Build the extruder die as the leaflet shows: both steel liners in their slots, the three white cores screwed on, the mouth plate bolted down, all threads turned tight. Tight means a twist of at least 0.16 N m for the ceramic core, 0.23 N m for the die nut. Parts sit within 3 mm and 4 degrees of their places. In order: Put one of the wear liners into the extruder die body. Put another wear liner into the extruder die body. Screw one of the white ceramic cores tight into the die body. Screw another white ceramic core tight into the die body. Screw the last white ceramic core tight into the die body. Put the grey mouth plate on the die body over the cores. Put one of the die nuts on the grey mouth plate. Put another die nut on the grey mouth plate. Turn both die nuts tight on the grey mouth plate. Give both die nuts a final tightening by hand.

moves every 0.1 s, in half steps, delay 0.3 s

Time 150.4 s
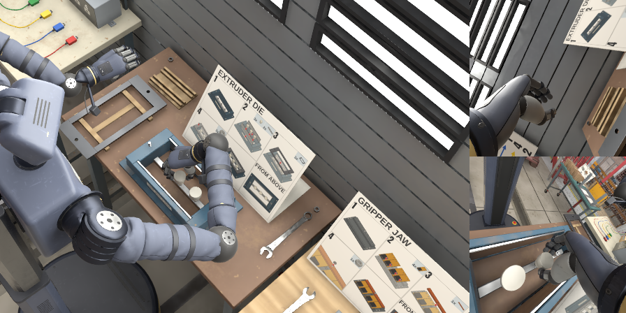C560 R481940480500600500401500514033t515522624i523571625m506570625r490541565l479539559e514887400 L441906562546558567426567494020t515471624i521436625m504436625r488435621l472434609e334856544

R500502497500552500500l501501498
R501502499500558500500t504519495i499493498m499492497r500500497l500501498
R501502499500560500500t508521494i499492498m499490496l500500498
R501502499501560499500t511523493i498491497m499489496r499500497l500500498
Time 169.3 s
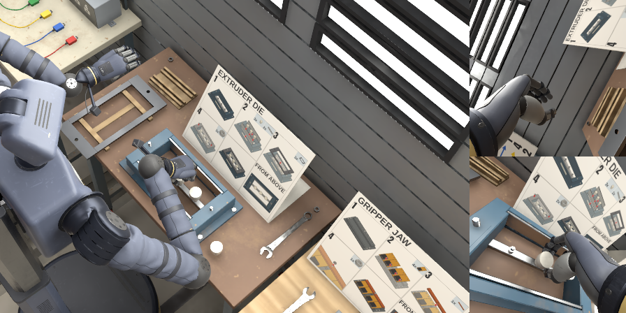C560 R482940479500600499581500559026t503528623i525569626m506568625r490541560l479540555e496909389 L442906561546558567426567494020t515471624i521436625m504436625r488435621l472434609e334856544

Rm500489496r500501498l500501498
Rt512516497i498490498
R500500497500500500500
hold
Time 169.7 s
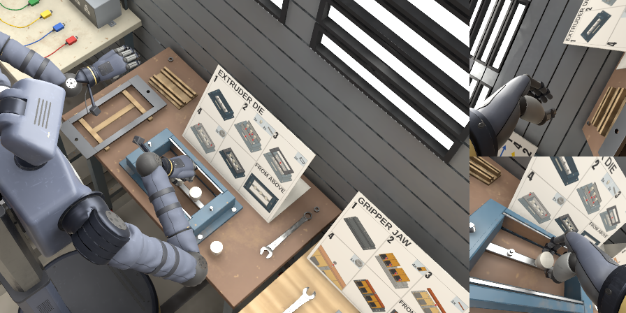C560 R482940480501600499584500554025t502528623i525568626m507568626r490542556l478542551e495910391 L442906562546558567426567494020t515471624i521436625m504436625r488435621l472434609e334856544

R499502499
hold
R500500497500500500500
hold
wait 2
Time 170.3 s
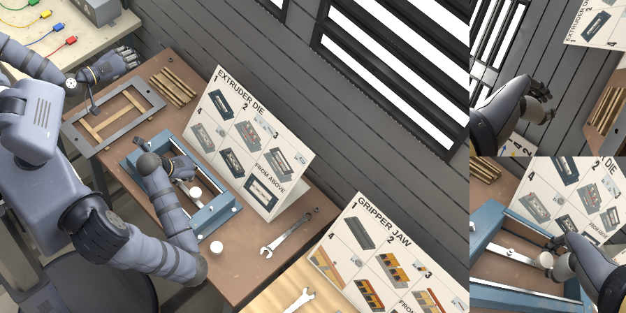C560 R482940479501600499584500555025t503528623i525568626m507568625r490543556l478542551e495910391 L441906562546558567426567494020t515471624i521436625m504436625r488435621l472434609e334856544

Rt508514497i498492498m499491497
Rt503506499i499497499m500496499
Rt500499500i500501500m500501500
Rt500498500i500502500m500502500
Rt501497500i500503500m500503500
Rt501496500i500504500m500503500
Rt505490501i499509499m500510499r500499502l501498502
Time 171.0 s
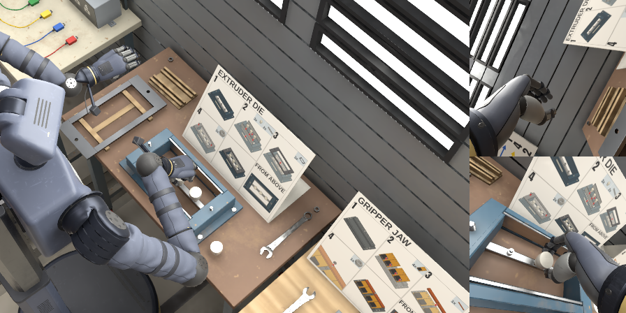C560 R482940479501600499583500555028t502527623i526570626m507569626r490543556l478542551e495910391 L441907562546558567426567494020t515471624i521436625m504436625r488435621l472434609e334856544

Rt508492501i499507499m500508499r500498506l500499503
Rt509494501i499504499m499504499r500499505l501498506
Rt507498501i499500500m499499500r500499503l500500504
Rt505500500i499499500r500500502l500500502
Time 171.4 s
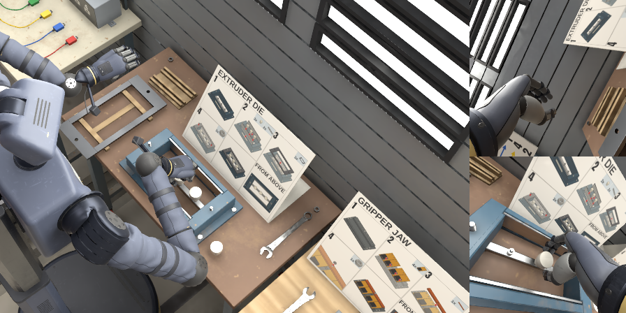C560 R482940479501600499584500555045t507518624i525578626m507578625r490542558l478541553e495910391 L441906562546558567426567494020t515471624i521436625m504436625r488435621l472434609e334856544

Rt503500500r500500502l500500502
Rr500500502
Rr500500502
Rr500500502l500500501
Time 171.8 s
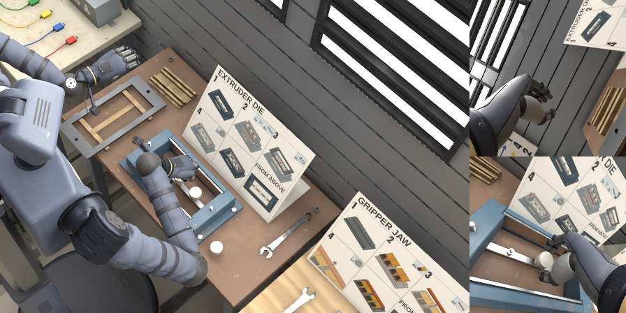C560 R482940479501600499584500555046t515516624i524578625m506577625r490541563l478540558e495910391 L441906562546558567426567494020t515471624i521436625m504436625r488435621l472434609e334856544

R503504497501498501500t500502500i500498500m500498500r500499503l501499502
R500504500501466504500t501505500r500499501l501499501
R496502501501424504500t500501500r500500501
R499502499501400501500t500505500i500497500m500497500e559446466
R501502496501396501500t500501500m500498500
R504500499501428501500t500510500i500490500m500490500
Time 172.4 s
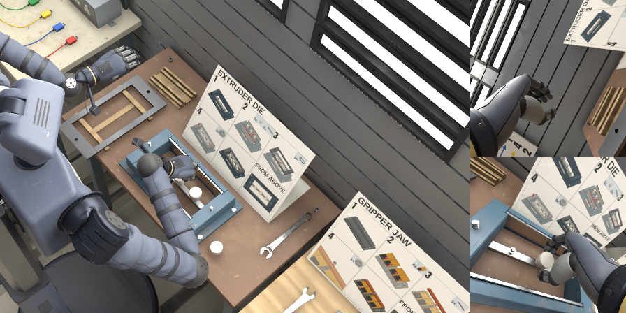C560 R481940480500600499578501563043t515518624i524576625m506576625r490540566l479539560e497909388 L441907562546558567426567494020t515471624i521436625m504436625r488435621l472434609e334856544

R503500500501468501500t500510500i500488500m500489500
R501502499501492501500t500507499i500497499m500497499
R500504497501502501500t502519494i499495498m500493496r500500497l500500498
Rt503532488i498490496m500488494
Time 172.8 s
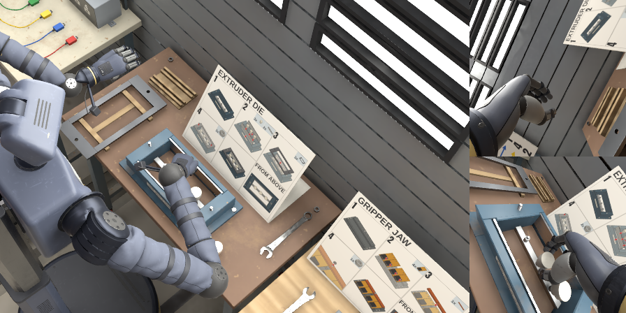C560 R481940480500600499522501597036t515522624i524572625m506572625r490540566l479539559e509897379 L442906561546558567426567494020t515471624i521436625m504436625r488435621l472434609e334856544

R501502499t503532488i498487496m500485494r500500497l501500497
Rt503532489i498485496m499482494r500500497
Rt503530489m499483494r500500497l501501497
Rt503532488m499482494r500500497
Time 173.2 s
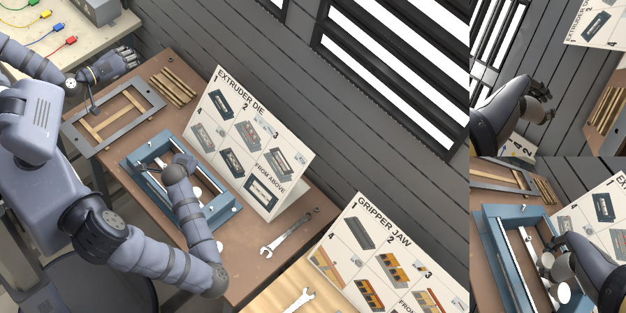C560 R481940480499600499520501598030t515525624i524569625m506571625r490540564l479539558e509896378 L441906562546558567426567494020t515471624i521436625m504436625r488435621l472434609e334856544

R503502500500512500500t503529490i498487497m500485495r500500497l500500498
R503502500500526500500t504533488i498486496m500483494l500500498
R504502499500534500500r500501497l500500498
R504502499500536500500t507533488
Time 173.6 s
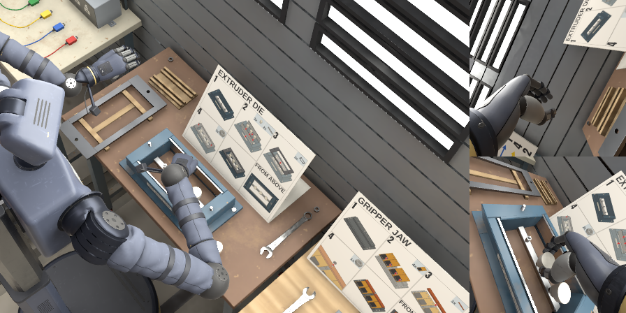C560 R481940480499600500520501598029t515525624i524568625m505570625r490540561l479540555e509896378 L441906562546558567426567494020t515471624i521436625m504436625r488435621l472434609e334856544

R504502499500536500500m500482493l500501499
R506502497500536500500t512533488i498488496r499501499l500501499e476526547
R507502496499538499500
R507502496499538499500t516533488m498480492r499501499l500501499
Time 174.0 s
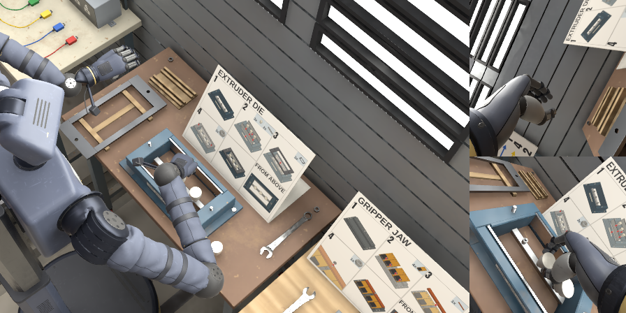C560 R480940480499600500540501591029t509525624i524567625m506571626r490541557l479540552e505901380 L441906562546558567426567494020t515471624i521436625m504436625r488435621l472434609e334856544

R508502494499526499500
Rt519532488r500501499
R501502496500498500500t520533488
Rt521533487m497479491 L503500494
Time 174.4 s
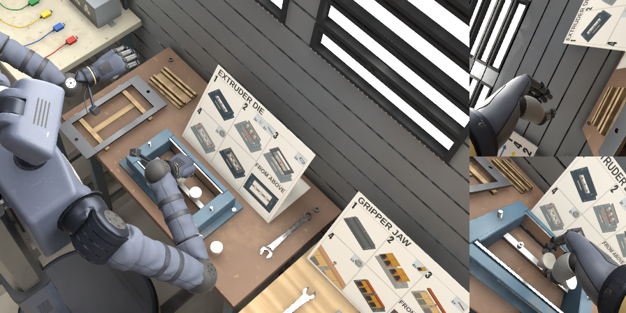C560 R480940481499600501564500577027t505526623i525565624m508572626r490542556l478541551e500906385 L441907562546558567426567493020t515471624i521436625m504436625r488435621l472434609e334856544

R504502496
Rt522533487m497478491
L503500497
Rt514522494i498493498m498485495
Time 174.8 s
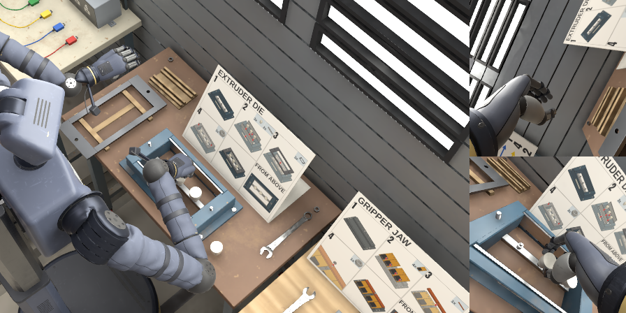C560 R480940480499600501562500578027t506527623i524565624m508572626r490543556l478542551e500906385 L441906562546558567426567494020t515471624i521436625m504436625r488435621l472434609e334856544

R507502493t492500500i500499500m501497499
Rt481480505i501505501m501504500
Rt482478505i501507501m502505500
Rt483480504i501507501m501506501
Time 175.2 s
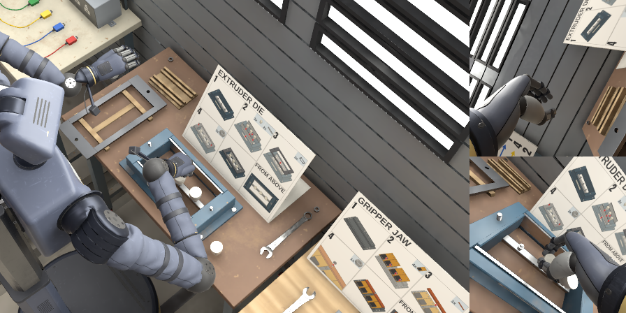C560 R479940482499600501563500578006t528545618i523561623m506570625r490543556l478542551e500906385 L441907562546558567426567493020t515471624i521436625m504436625r488435621l472434609e334856544

Rt489486500i501507500m501506500r500500501l500500501
Rt497489500i500509501m499508500r500500503l500500503
Rt502493500i499509500m499505499r500499504l500499503
Rt504497501i499506501m499500500r500498507l501498505 L500500500
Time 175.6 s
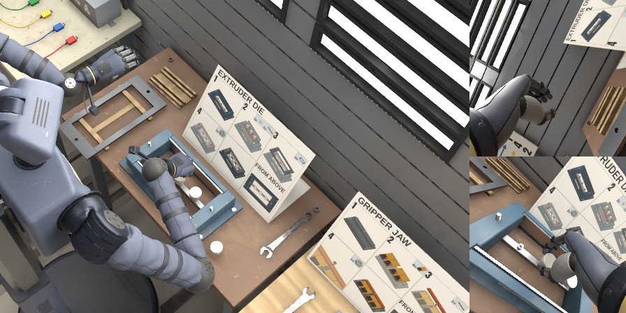C560 R480940480499600501564500577034t511524624i524569625m508576626r490543556l478542551e500906385 L441906561546557567426567494020t515471624i521436625m504436625r488435621l472434609e334856544

R499502499t504500501i499502500m499496500r500499504
Ri500499500r500501504l500500502 L501500496
Rt502501500r500500502l500500502
Rr500499503
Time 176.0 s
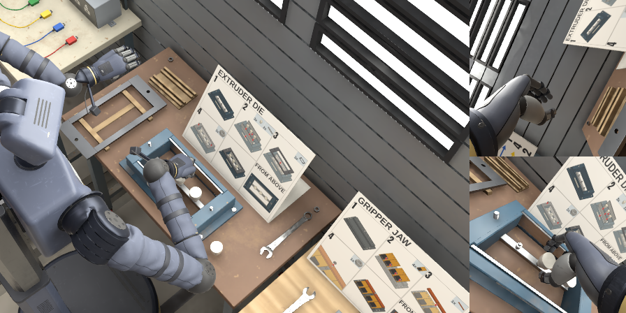C560 R480940480499600500564500577050t512515624i524578625m507581625r490541560l478540554e500906385 L441907562546558567426567494020t515471624i521436625m504436625r488435621l472434609e334856544

hold
Rl500500501 L503500497
R503496497
R503472497
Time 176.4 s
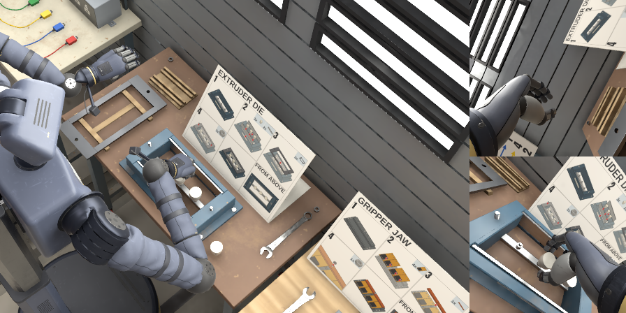C560 R480940480499600500564500577046t515516624i524577625m506578625r490540565l478540558e500906385 L441907562546558567426567494020t515471624i521436625m504436625r488435621l472434609e334856544

R503448497t500497500i500503500m500503500l501500501 L506500497
R501432496
R507426490500498500500l501499501
R518432479500490500500e525474525
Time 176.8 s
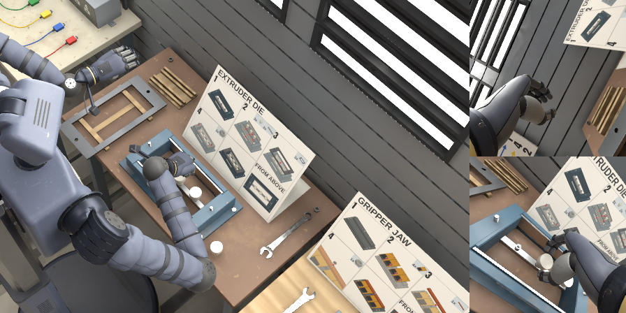C560 R480935480499600501564500577046t515516624i524577625m506578625r490540566l478540559e501906386 L441907562546558567426567494020t515471624i521436625m504436625r488435621l472434609e334856544

R530448465500478500500e534464492
R545468449499460501500
R554484432499444501500
R555500414501438501500
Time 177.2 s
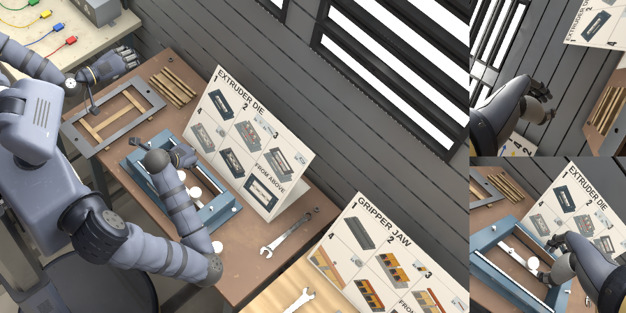C560 R482920477499600501559500581052t515514624i524580625m506581625r490540566l479539560e505901388 L441907562546558567426567494020t515471624i521436625m504436625r488435621l472434609e334857544

R551514401501436501500
R547526400501436501500
R545536407501436501500
R548546415499438501500
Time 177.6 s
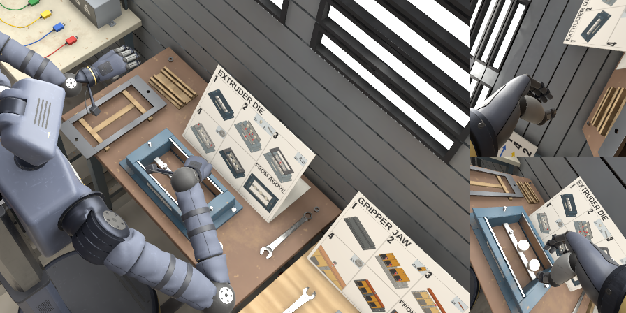C560 R493917462500600500522500598052t515514624i524580625m506581625r490540566l479539560e512887363 L441907562546558567426567494020t515471624i521436625m504436625r488435621l472434609e334856544

R550552422499440501500
R548556424500440503500
R547558425501440501500
R540550435500448500500
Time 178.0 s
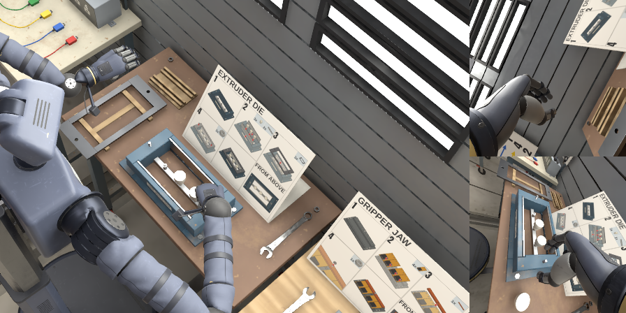C560 R503925441500600499470501595052t515514624i524580625m506581625r490540566l479539560e509866338 L441907562546558567426567494020t515471624i521436625m504436625r488435621l472434609e334856544

R531538449500460500500
R517522472500476500500
R506510489
hold
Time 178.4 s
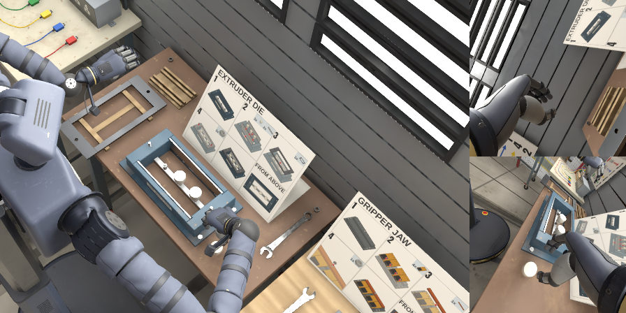C560 R511934429500600500439500580052t515514624i524580625m506581625r490540566l479539560e508866337 L441906562546558567426567494020t515471624i521436625m504436625r488435621l472434609e334856544

hold
hold
hold
R504504499 L503500497
R504506499
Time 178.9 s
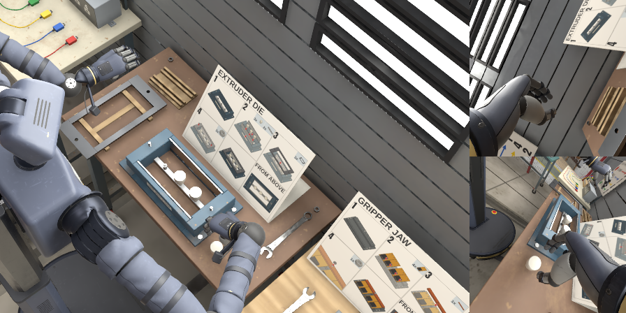C560 R512936426500600500434500575052t515514624i524580625m506581625r490540566l479539560e508867337 L441907562546558567426567494020t515471624i521436625m504436625r488435621l472434609e334856544

hold
hold
hold
R497518494
R492534492
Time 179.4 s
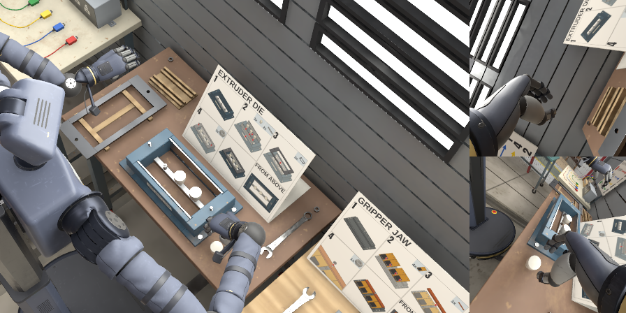C560 R513936427500600500434500575052t515514624i524580625m506581625r490540566l479539560e508867337 L441906562546558567426567494020t515471624i521436625m504436625r488435621l472434609e334856544

R492544492
R494546494
R497544494
R500536497
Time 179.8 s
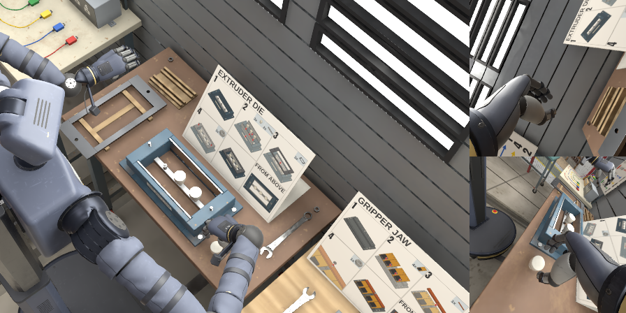C560 R511941426500600499434500575052t515514624i524580625m506581625r490540566l479539560e507868337 L441906562546558567426567494020t515471624i521436625m504436625r488435621l472434609e334856544

R503522497
hold
hold
Rt500505500i500496500m500496500
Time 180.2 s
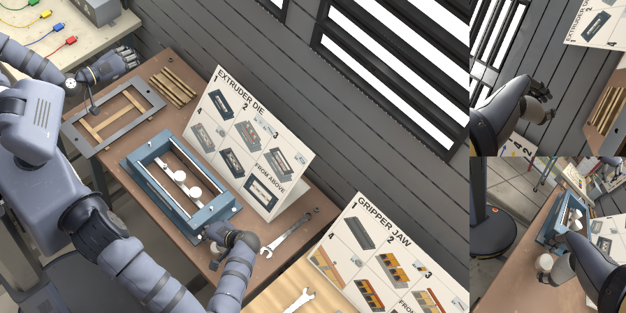C560 R510949425500600500434500575052t515514624i524580625m506581625r490540566l479539560e507872339 L441906562546558567426567494020t515471624i521436625m504436625r488435621l472434609e334856544

Ri500495500m500495500
Rt500505500m500495500
Rt500504500i500495500m500495500
Rt500504500i500496500m500495500
Ri500496500m500495500
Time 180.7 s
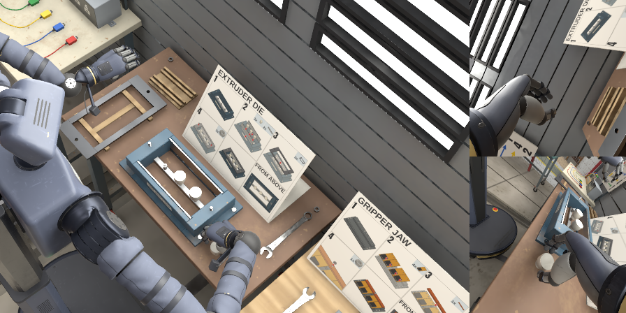C560 R510949425500600500434500575044t515518624i524576625m506577625r490540566l479539560e507872339 L441906562546558567426567494020t515471624i521436625m504436625r488435621l472434609e334856544

Rt500498500i500496500m500495500
Ri500496500m500495500
Ri500496500m500495500
Ri500496500m500500499
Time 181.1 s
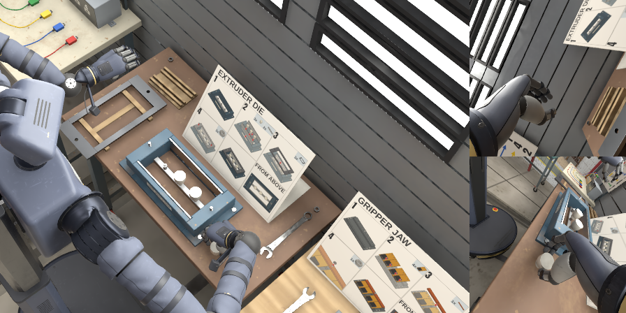C560 R511949425500600500434500575036t515520624i524571625m506571625r490540566l479539560e507872339 L441906562546558567426567494020t515471624i521436625m504436625r488435621l472434609e334856544

Ri500496500m500501500
Ri500496500
Rt500504500i500499500m500499500
Rt501509499i499498499m500496499r500500498l500501498
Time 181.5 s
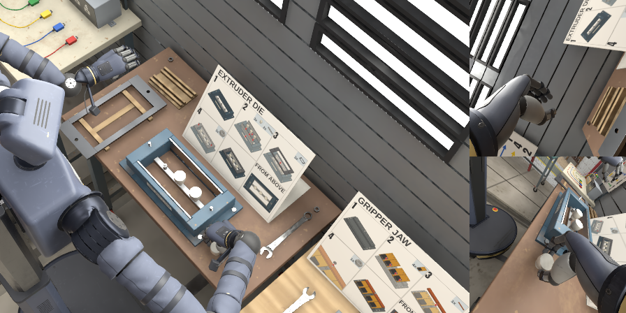C560 R510949425500600500434500575035t515517624i524567625m506568625r490540566l479539560e507872339 L441907562546558567426567494020t515471624i521436625m504436625r488435621l472434609e334856544

Rt501508499r500500497l500500497
Rt501508499i499496499m500496499
Rt500508499i499495499r500500497l501500497
Rt500510499i499494499m500495499r500500497
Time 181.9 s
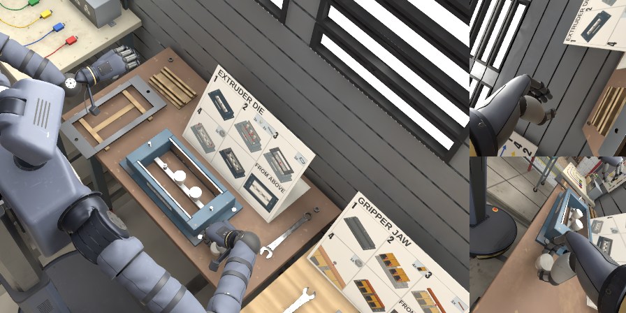C560 R511949425500600500434500575033t515519624i524566625m506568625r490540566l479539559e507872339 L441906562546558567426567494020t515471624i521436625m504436625r488435621l472434609e334856544

Rl501501498
Rr500500497l500500498
Rt501511498l500500498
Rr500501497l500500498
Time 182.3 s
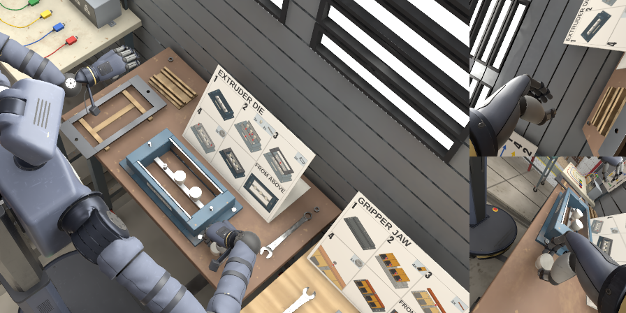C560 R511949425500600500434500575032t515520624i523566625m506567625r490540562l479539556e507872339 L441906562546558567426567494020t515471624i521436625m504436625r488435621l472434609e334856544

hold
hold
Rt500510498r500501498l500501499
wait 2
Rr499501499l500501499
hold
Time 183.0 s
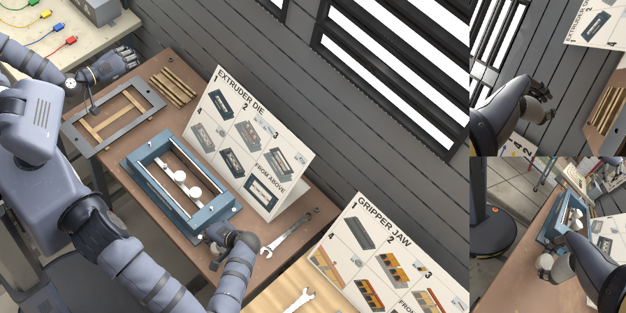C560 R511949425500600500434500575032t515520624i523566625m506567625r490541557l479540552e507872339 L441906562546558567426567494020t515471624i521436625m504436625r488435621l472434609e334856544

hold
R501478499
R501452499
R503434497
R499428499t501512498i500494498m499494498r500501500
R493426510t501513497i500493498
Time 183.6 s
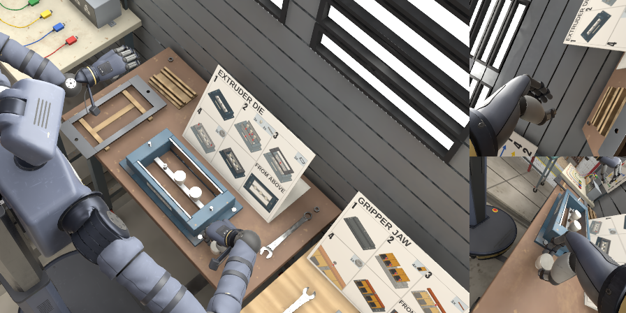C560 R511945426500600500434500575032t514520624i523566625m506567625r490542556l478542551e507871338 L441907562546558567426567494020t515471624i521436625m504436625r488435621l472434609e334856544

R484434524500496500500t501515497m500493497
R472450548500476500500e528528551
R459466569501454501500
R450484586500446500500
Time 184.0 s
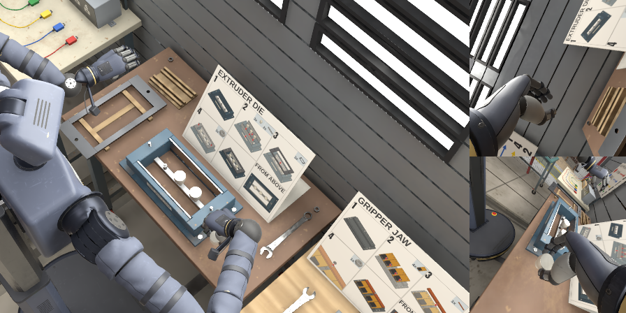C560 R509929427500600500434500575031t515520624i524565625m506567625r490543556l478542551e507864336 L441906562546557567426567494020t515471624i521436625m504436625r488435621l472434609e334856544

R445496592499446501500
R442500595499448501500
R441502596500450500500
R439502595500450500500
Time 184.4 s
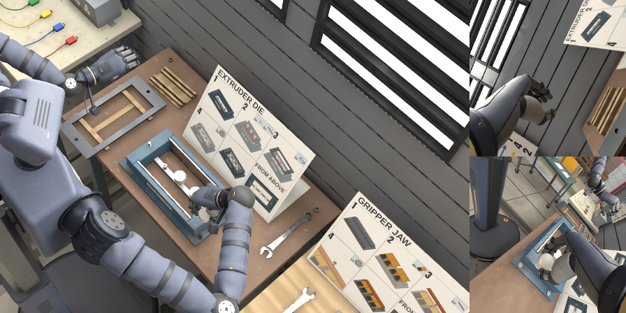C560 R499923443500600500413500550031t515520624i524565625m507566625r490543556l478542551e514873350 L441906562546558567426567494020t515471624i521436625m504436625r488435621l472434609e334856544

R441502593500448500500e497516667
R439502595503448500500
R442502595503448500500
R446506588500446500500
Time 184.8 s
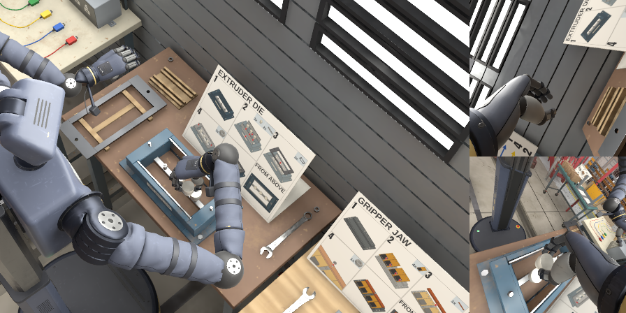C560 R486923464500600499401500513031t515520624i524565625m507566625r490543556l478542551e517884381 L441906562546558567426567494020t515471624i521436625m504436625r488435621l472434609e334856544

R452512576500448500500e452474647
R462520558500466500500e460470610
R476526538501486499500e466482574
R487536518503496500500e469504545
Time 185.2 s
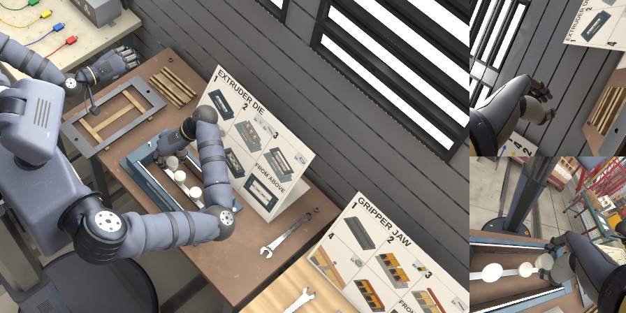C560 R472924487500600499405500468031t515520624i524565625m507566625r490543556l478542551e510882419 L441907562546558567426567493020t515471624i521436625m504436625r488435621l472434609e334856544

R496544507e472512531
R499548501e476514524
R500542500
R499526499
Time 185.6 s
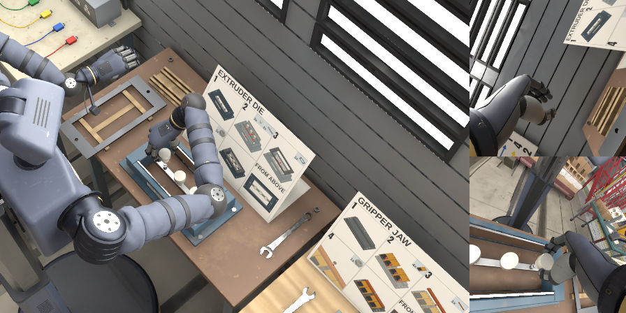C560 R469930493500600499408500462031t515520624i524565625m507566625r490543556l478542551e507881427 L441906562546558567426567494020t515471624i521436625m504436625r488435621l472434609e334856544

R500510497
hold
hold
hold
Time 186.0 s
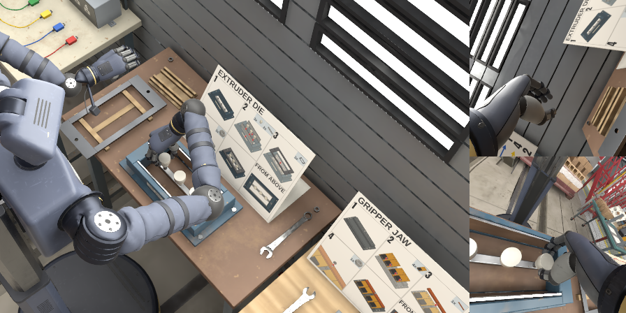C560 R468937493500600500408500462031t515520624i524565625m507566625r490543556l478542551e505884427 L441907562546558567426567494020t515471624i521436625m504436625r488435621l472434609e334856544

hold
R500498497
R500498497
hold
hold
